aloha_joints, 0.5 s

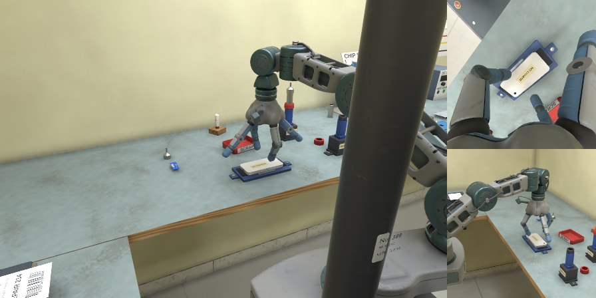R joints 99 -114 50 40 -25 90 34, 514 -3 69, 0 0 -100, 100 10 0, 62, tips 0 -40 158, 124 0 138, 0 40 157, -124 0 138. Torso joints 465. Base. Camera -247 356 465, 87 -26 -42, -30 -95 -3
[1.728, -1.988, 0.881, 0.695, -0.434, 1.563, 0.597, 0.38, 0.000, -0.040, 0.158, 0.124, 0.000, 0.138, 0.000, 0.040, 0.157, -0.124, 0.000, 0.138, 0.465, 0.000, 0.000, 0.000]

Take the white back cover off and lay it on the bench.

[1.763, -2.025, 0.934, 0.642, -0.440, 1.561, 0.606, 0.32, 0.000, -0.035, 0.158, 0.125, 0.000, 0.138, 0.000, 0.035, 0.157, -0.124, 0.000, 0.139, 0.465, 0.000, 0.000, 0.000]
